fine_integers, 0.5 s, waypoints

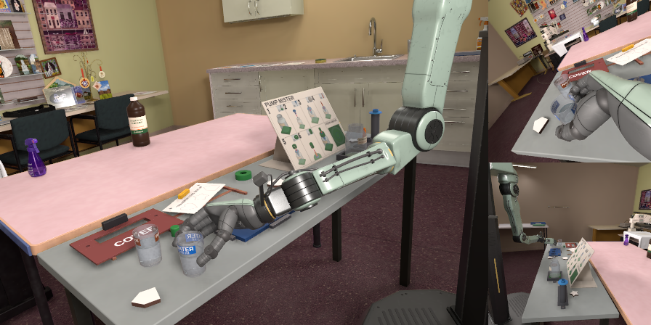R 669 250 50, 64 58 -50, 67 -74 0, 72, tips 20 11 149, 27 102 150, 5 102 150, -16 102 145. Base. Camera 480 940 458, 9 -95 -31, -99 -6 -9
66912,24997,5013,-22854,-8823,-13150,7212,1969,1073,14900,2715,10192,15019,529,10197,14989,-1609,10246,14543,0,0,0

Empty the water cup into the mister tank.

66932,25031,4994,-22861,-8827,-13144,5686,1978,1668,14901,2711,9339,15019,534,9229,14994,-1605,9274,14544,0,0,-3
